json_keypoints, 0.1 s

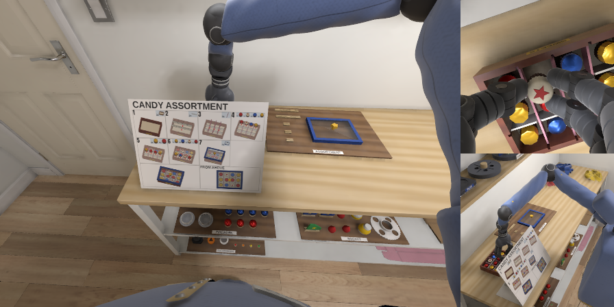R 720 121 78, 2 7 -100, 30 95 8, 17, tips 0 -20 177, 15 19 178, -15 20 178. Base. Camera 135 7 553, 66 8 -75, 11 -99 0
{"arm": {"points": [717.2, 112.5, 197.5, 714.6, 103.7, 76.4, 725.6, 139.1, 79.4], "thumb": [0.0, -20.4, 176.5], "index": [15.2, 19.1, 178.0], "middle": [-15.2, 19.7, 178.3]}, "base": [0.0, 0.0, 0.000]}

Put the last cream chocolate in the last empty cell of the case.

{"arm": {"points": [717.1, 112.8, 193.3, 716.6, 111.6, 72.8, 723.3, 133.0, 74.6], "thumb": [0.0, -11.4, 173.2], "index": [15.2, 12.3, 175.9], "middle": [-15.2, 12.3, 175.7]}, "base": [0.0, 0.0, 0.001]}
